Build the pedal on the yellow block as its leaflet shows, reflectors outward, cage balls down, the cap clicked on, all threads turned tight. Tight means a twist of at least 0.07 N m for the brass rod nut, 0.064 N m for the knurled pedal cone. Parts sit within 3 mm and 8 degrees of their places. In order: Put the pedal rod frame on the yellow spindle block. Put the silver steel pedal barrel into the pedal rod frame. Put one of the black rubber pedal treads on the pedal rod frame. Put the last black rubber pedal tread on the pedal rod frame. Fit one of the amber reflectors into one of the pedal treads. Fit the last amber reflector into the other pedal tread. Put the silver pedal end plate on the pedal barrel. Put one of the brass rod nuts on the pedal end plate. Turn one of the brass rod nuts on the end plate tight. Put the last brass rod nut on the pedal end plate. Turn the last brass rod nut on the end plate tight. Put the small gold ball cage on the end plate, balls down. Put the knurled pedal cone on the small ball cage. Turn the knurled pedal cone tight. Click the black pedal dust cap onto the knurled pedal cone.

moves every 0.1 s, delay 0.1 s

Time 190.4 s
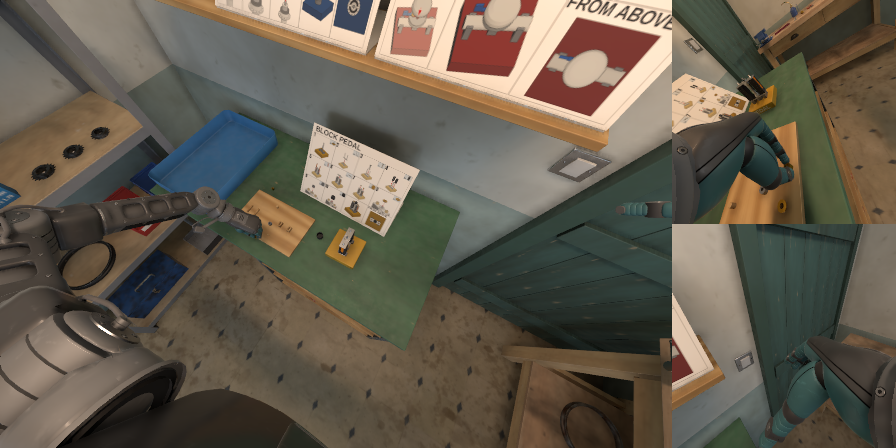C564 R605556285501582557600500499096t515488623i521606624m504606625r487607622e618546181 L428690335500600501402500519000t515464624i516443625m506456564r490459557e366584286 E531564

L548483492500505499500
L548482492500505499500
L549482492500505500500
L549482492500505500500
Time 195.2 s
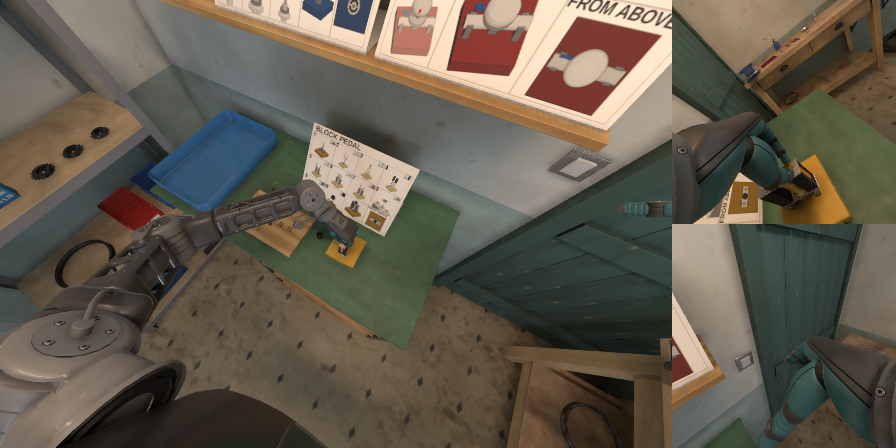C564 R605556285501582557600500499096t515488623i521606624m504606625r487607622e618546181 L507673322505600499411505546000t515464624i517443625m506455562r490457556e404617299 E531564

L500500500500504500500
L501500500501523503500
L502501499503544505500
L502500500503554503500
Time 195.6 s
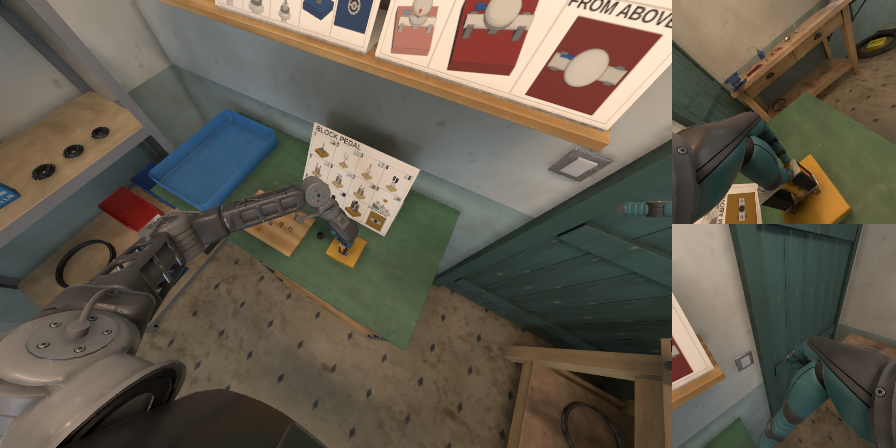C564 R605556285501582557600500499096t515488623i521606624m504606625r487607622e618546182 L507673322502600499424502565000t515464624i517443625m506455562r490457556e408617301 E531564

L500500500501553501500
L500500500500533501500
L501499500500512501500
hold
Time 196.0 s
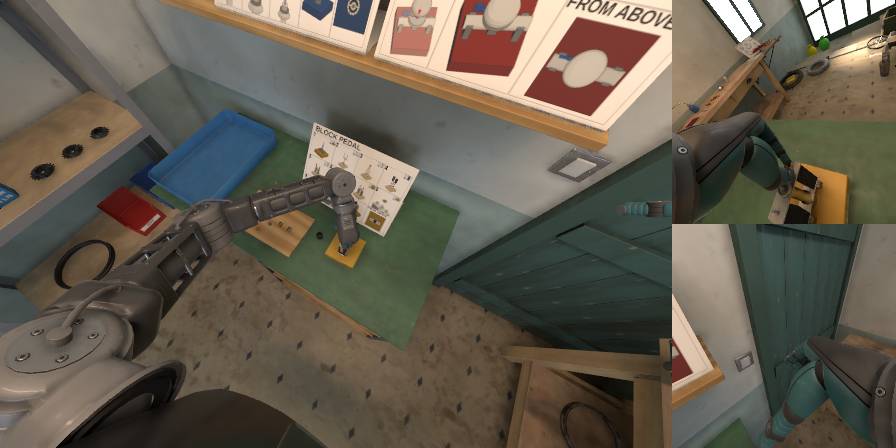C564 R605555285501582557600500499096t515488623i521606624m504606625r487607622e618546181 L507673322501600500475500597000t516464624i517443625m506455562r490457556e426614307 E531564

L500500500
Lt501493498i500507498
Lt500497499i500503499
L500500500500498500500t500501500i500499500
L500500500500482500500t500503500i501498500
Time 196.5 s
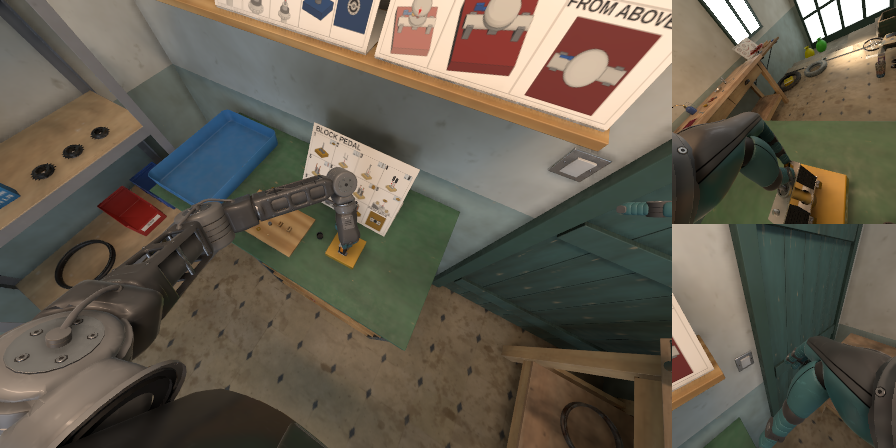C564 R605556285501582557600500499096t515488623i521606624m504606625r487607622e618546181 L507673322501600500475500597001t516465624i516442625m507455562r490457556e426614307 E531564

L500501500500461500500t500502500i500498500
L499501499500448500500
L499500500500444499500e451503483
L500499500500444499500
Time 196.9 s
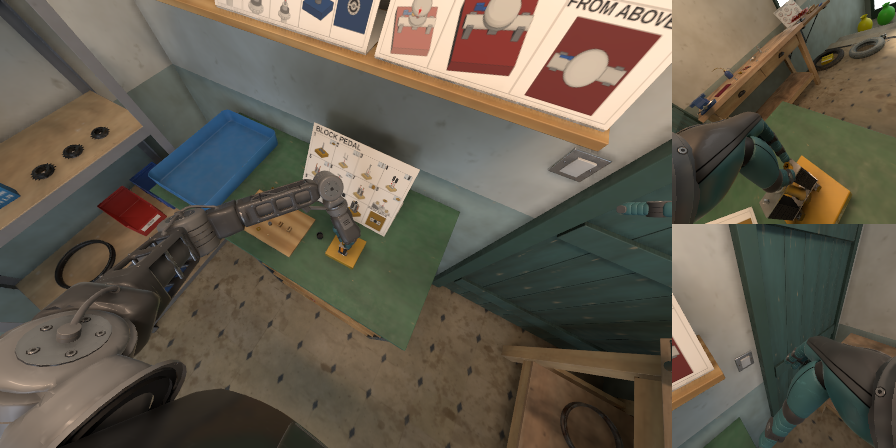C564 R605556285500582557600500499096t515488623i521606624m504606625r487607622e618546181 L507673322499600501432499574005t516467624i516440625m506455562r490457556e414617303 E531564

L501499499499447499500e468513471
L501499499500449498500e480526460
L501500499500449499500t500501500i500499500m500501505r500502504
L500499501500456499500r500501505
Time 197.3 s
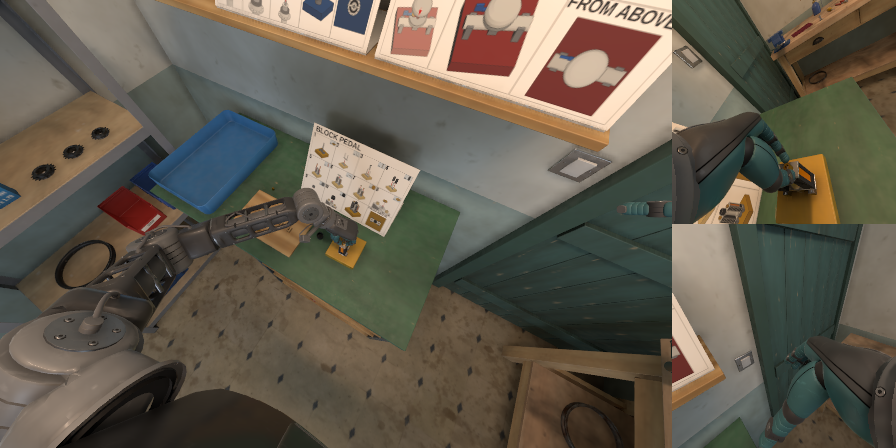C564 R605556285500582557600500499096t515488623i521606624m504606625r487607622e618546181 L507673322500600500400500493005t516467624i516440625m507455563r490457556e399624288 E531564

L500498502501475499500i499499500r500501505
Li499499500m500500502r500501505
Lm500500502r500501504
Lm500500502r500501503
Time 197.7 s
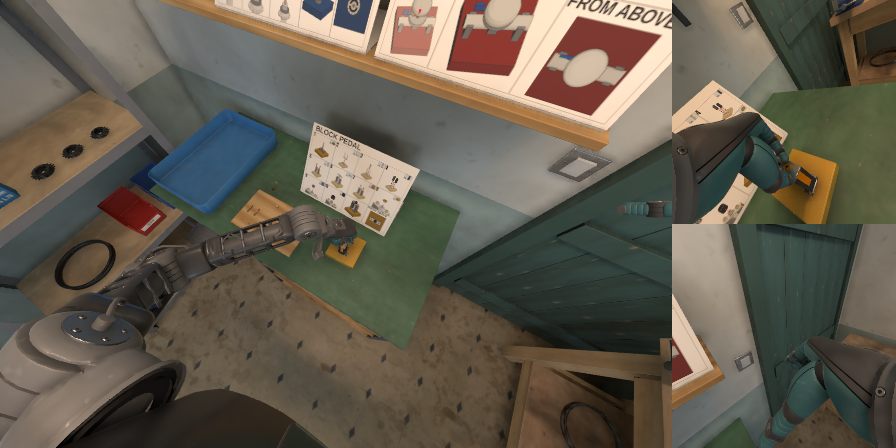C564 R605556285500582557600500499096t515488623i521606624m504606625r487607622e618546181 L507673322501600500407501462006t516468624i516438625m507456568r490459563e399627284 E531564

Lm500500502
Lm500500502r500500501
L500501500m500500502r500500501
L500501499m500500502
L500501499m500500502
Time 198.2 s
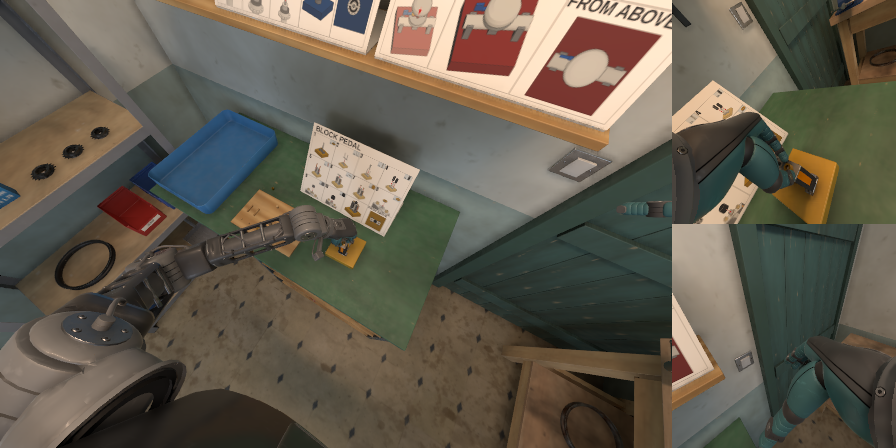C564 R605556285501582557600500499096t515488623i521606624m504606625r487607622e618546181 L507673322501600500407501462006t516468624i515438625m507456570r490460566e399627284 E531564

Lm500500502
Lm499500502
Lt499499500i500501500m499500502
L500500501i500502500
L499500501499500501500t500501500i500500501m500500501
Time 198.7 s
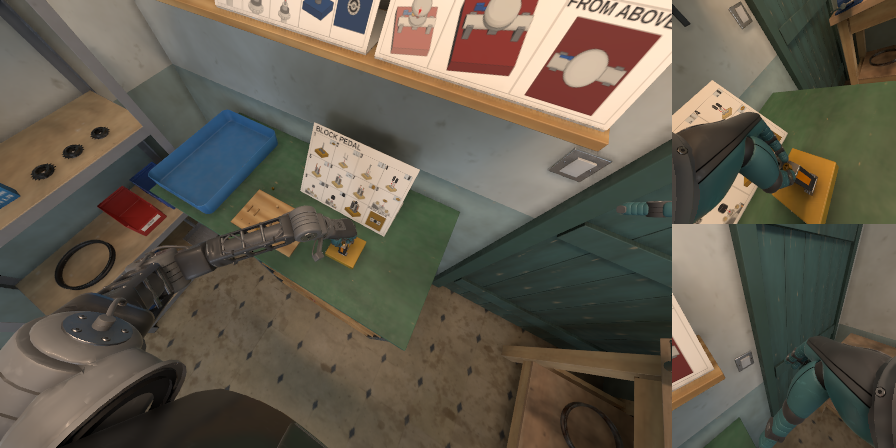C564 R605556285501582557600500499096t515488623i521606624m504606625r487607622e618546181 L507673322501600500407501462005t515467624i516439625m506457574r490460566e399627284 E531564

L499500501t500499500i500502500
L500500501500501500500t500501501
L500500500501516500500t500499500i500504499
L500501499501536500500i500501500e501485522
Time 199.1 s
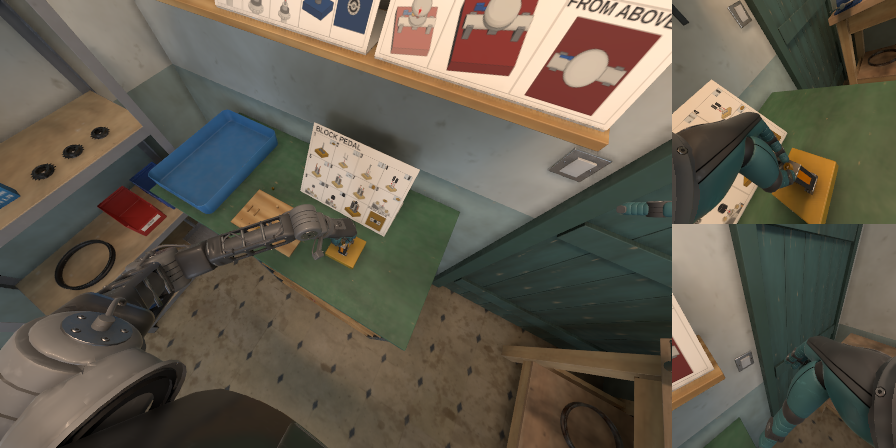C564 R605556285501582557600500499096t515488623i521606624m504606625r487607622e618546182 L507673322500600499406500466005t515468624i516440625m506457574r490460566e399627284 E531564

L500500501500546500500t500497499i500503499
L500500500500549500500t500493498i501506498m500500498r500500498
L501499500500551499500t501490497i502510496m500500497r500500497
L501499500500554500500t501490497i502510497m500500497
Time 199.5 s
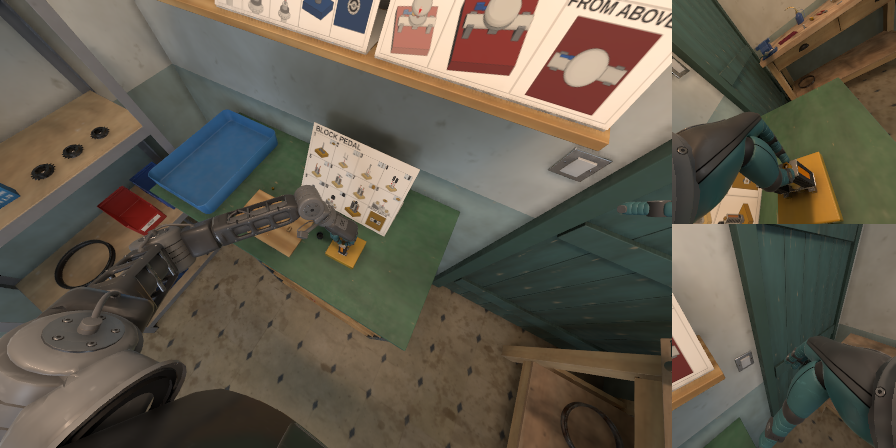C564 R605555285501582557600500499096t515488623i521606624m504606625r487607622e618546182 L507674322500600501406499533001t515465623i516442625m506457573r490460565e403621295 E531564

L501499500500556500500m500500497r500500497
L501499500499557500500m500500497r500500497
L500498500499550501500m500500497e544485520
L501498500500529501500m500500497r500500497
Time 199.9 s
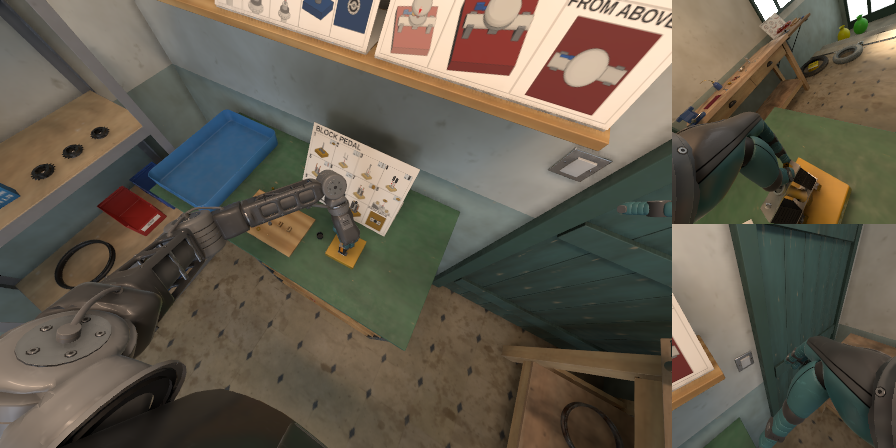C564 R605555285501582557600500499096t515488623i521606624m504606625r487607622e618546182 L507674321501600500467500594000t516465623i517443625m506456569r490460561e424616306 E531564

L500499501
Lm500500497r500499497
hold
L501499500500500500500m500500497
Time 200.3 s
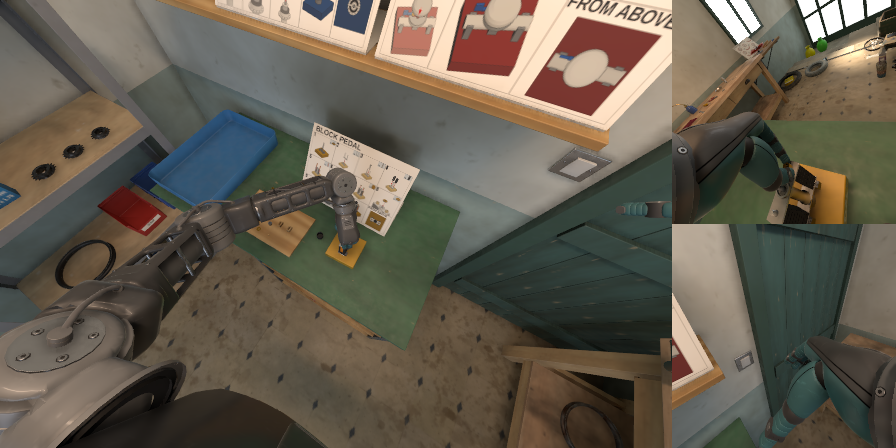C564 R605556285501582557600500499096t515488623i521606624m504606625r487607622e618546181 L507674322500600500475500597000t516465624i517443625m506456566r490459557e426615307 E531564

L500499500r500499499
L500499500
Lm500499499r499499499
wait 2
Lt500494498i500506498
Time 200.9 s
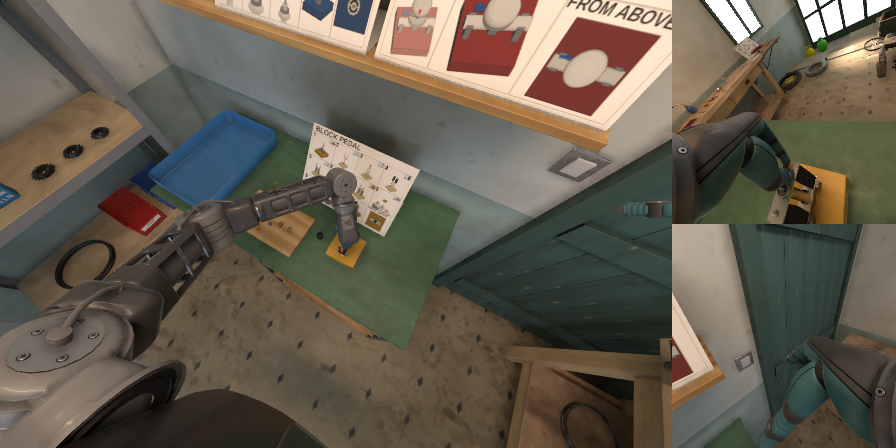C564 R605556285501582557600500499096t515488623i521606624m504606625r487607622e618546181 L507673322500600500475500597000t516465624i517443625m506455563r489457556e427615307 E531564

L500498501500497501500t500499500i500501500
L500499501500477500500t500502500i500498500
L500500500500455500500t500502500
L498500500500445500500
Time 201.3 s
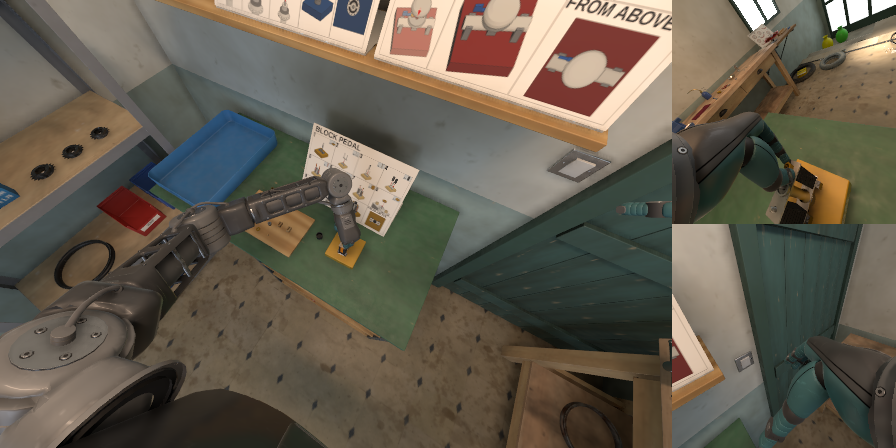C564 R605556285500582557600500499096t515488623i521606624m504606625r487607622e618546181 L507673322499600500444500583004t516467624i516441625m506455563r489457556e418617304 E531564

L499500500500443499500
L500500500500444498500t500499500
L501500499500446499500e471518466
L501499500500448499500e484527461
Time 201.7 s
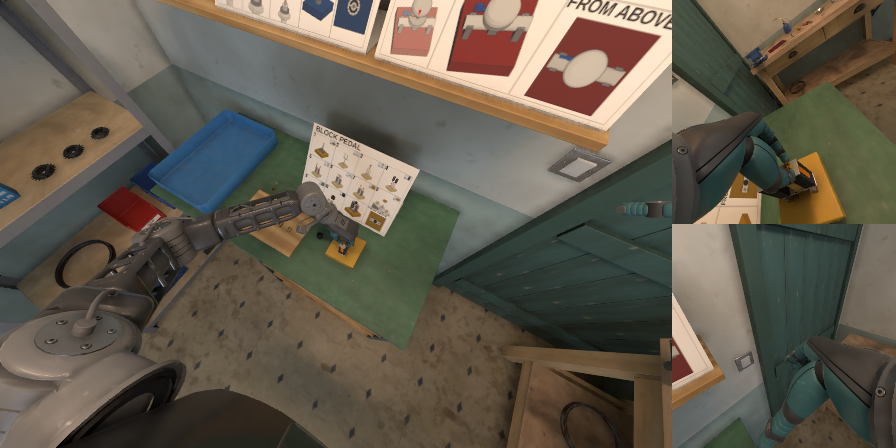C564 R605556285500582557600500499096t515488623i521606624m504606625r487607622e618546181 L507673322499600500403499524004t516467624i516441625m506455563r489457556e404618298 E531564

L500500500500449499500
L499499502500463500500
L500499501501483500500
hold
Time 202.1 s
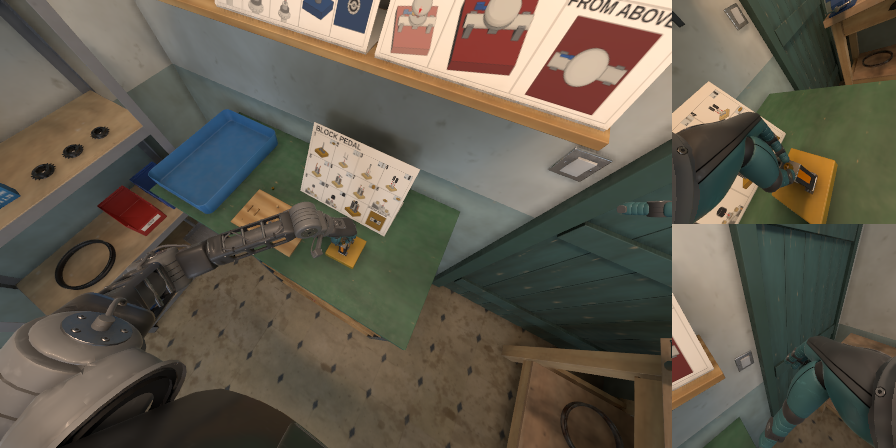C564 R605555285500582557600500499096t515488623i521606624m504606625r487607622e618546181 L507673322500600499407499463004t515467624i516441625m506455563r489457556e400628283 E531564

hold
L500500500500500500500
hold
hold
L500501500
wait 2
Lt500501500i499499500m500501503r501501502
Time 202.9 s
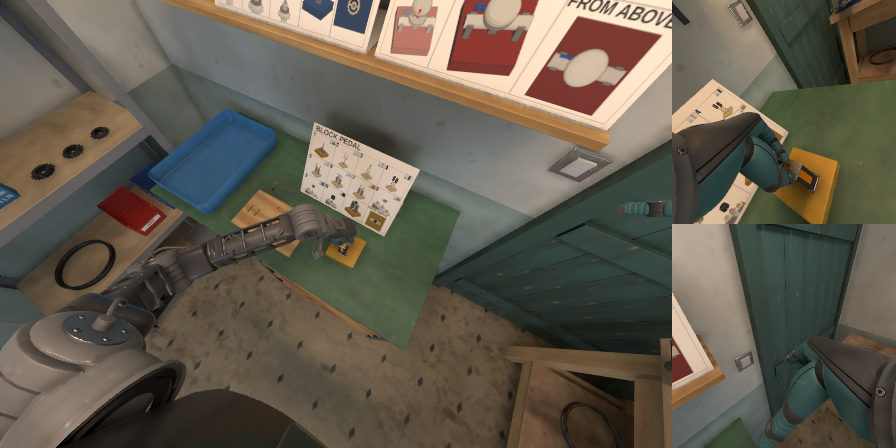C564 R605555285501582557600500499096t515488623i521606624m504606625r487607622e618546181 L507673322500600500407500462004t515467624i516441625m506455563r489457556e400628283 E531564

L500501499t500499500i500501500m500501511r501502510
L501502499500501500500t500494499i500506499m500501508r501502508
Lt500493498i501507498m500500501r500500501
L500500500500504500500t501493498i501507498
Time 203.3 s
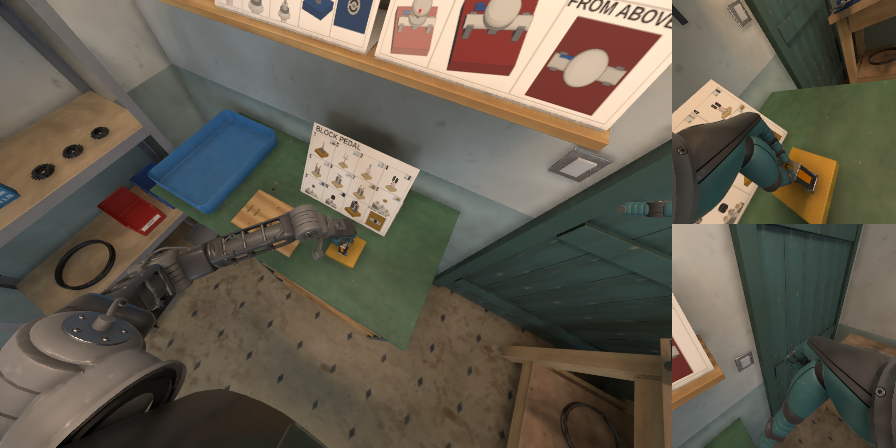C564 R605555285501582557600500499096t515488623i521606624m504606625r487607622e618546181 L507674322500600500407500463002t515466624i516442625m506457572r490460564e400628283 E531564

L500500499500521500500t501492498
L499501499500540500500i501507498m500500497r500500497e502483525
L499500501500549499500i501508497m500500497
L500500500500551499500t500491498i501509497m500500497r500499497
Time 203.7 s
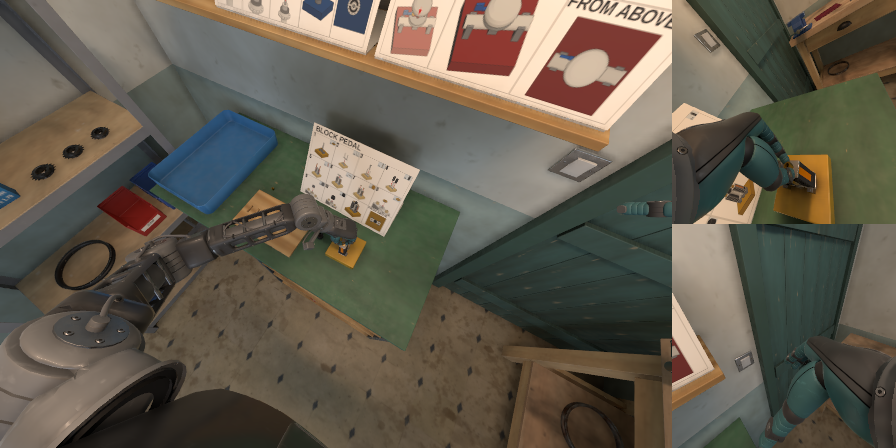C564 R605555285501582557600500499096t515488623i521606624m504606625r487607622e618546181 L507673322500600500401500512000t516464624i516442625m507456567r490459559e402622292 E531564

L500500500500553500500t500491497i502510496m500500497
L500500500500555500500i502510497r500499498
L500500499500557500500m500499498r500499499
L500500499500557501500e550485524
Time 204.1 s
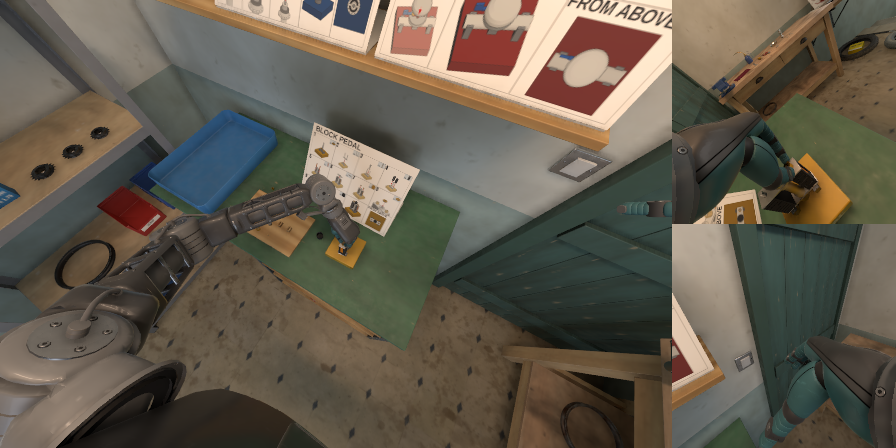C564 R605555285501582557600500499096t515488623i521606624m504606625r487607622e618546182 L507673322501600500441500581000t516464624i516442625m507456564r490458556e417619302 E531564

L501499500499543501500
L500499501499519501500
L499501499500504501500
Lt499494499i500506498
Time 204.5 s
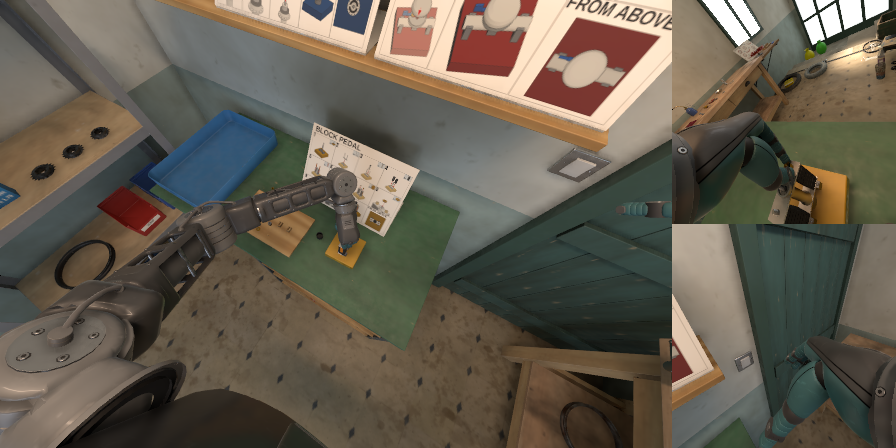C564 R605556285501582557600500499096t515488623i521606624m504606625r487607622e618546181 L507674322500600499476501597000t516464624i517443625m507455563r490457556e427615307 E531564

Lt499497500i500503499m500500501r500500501
Lt499498499i500502499
Lt500499499i501501500m500500499r500500499
L500500500500489500500t500501499i500499500m500500499r500500499
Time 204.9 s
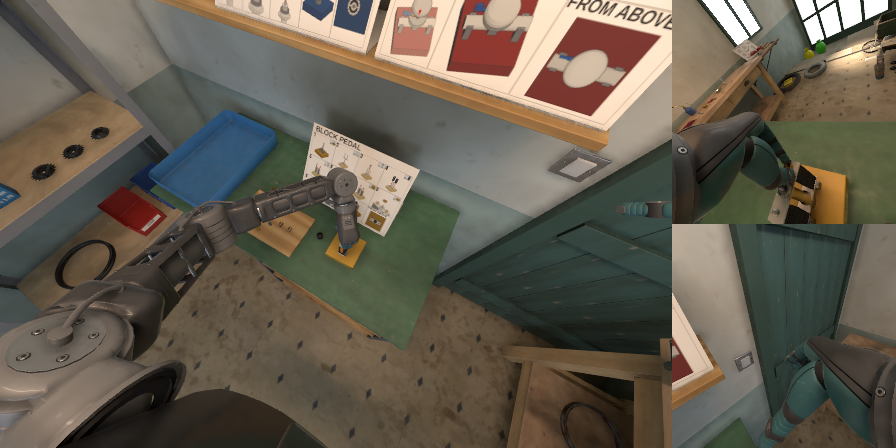C564 R605556285501582557600500499096t515488623i521606624m504606625r487607622e618546181 L507674322500600499476501597002t516465624i516442625m507455564r490457557e427615307 E531564

L500500500501466500500t500502500i500498500
L498501500501450500500
L498501500500444499500
L500500500500443499500e453502481
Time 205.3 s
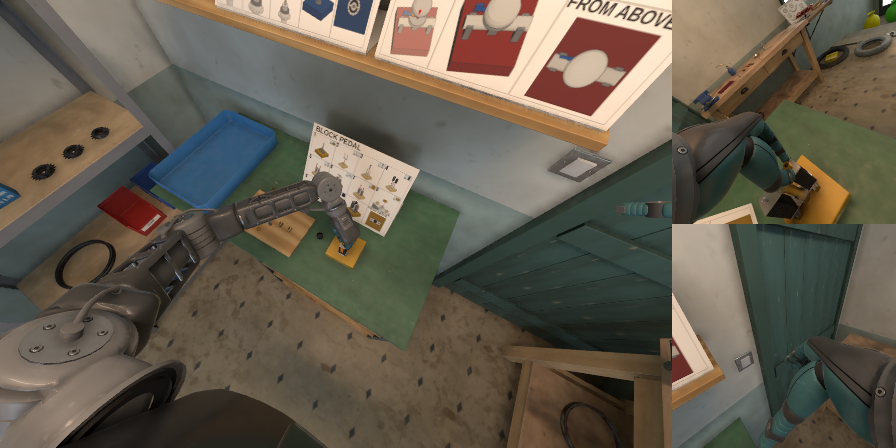C564 R605556285500582557600500499096t515488623i521606624m504606625r487607622e618546181 L507674322500600501422499563005t515467624i516439625m507455563r490457556e411619301 E531564

L501499500499445499500t500499500e463510474
L501499500499447499500t501500500m500500502r500501502e478524461
L501500499500448500500t500501500i500499500m500501505r500501505e488527459
L500500500501453500500m500501504r500502506
